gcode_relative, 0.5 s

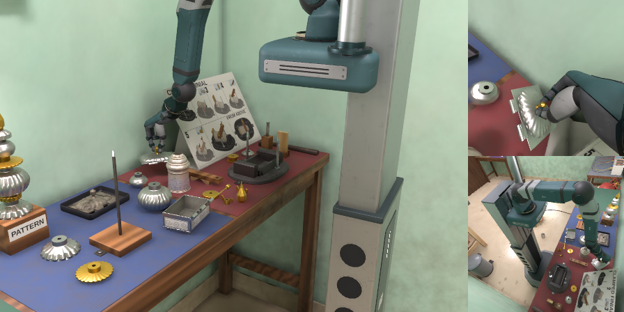R 612 -47 94, 1 0 -100, 99 -11 1, 4, tips 15 32 124, 16 58 126, 6 44 65. Base. Camera -310 1128 611, 44 -83 -35, -88 -47 1

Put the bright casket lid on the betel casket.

G91 G1 X-18.9 Y36.3 Z106.6 A-0.9 B0.0 C4.4 S0.0
M100 (middle) 0.0 0.6 -1.4
